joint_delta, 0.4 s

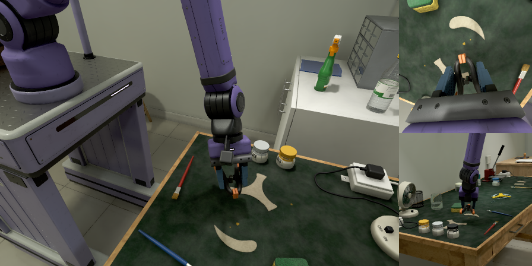R joints -3 52 -4 110 -80 15 -35, 844 -129 90, 26 -30 -92, -90 -43 -12, 45. Camera 904 -515 505, -29 76 -58, 93 36 1

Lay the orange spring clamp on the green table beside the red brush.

R560486528545173473644491
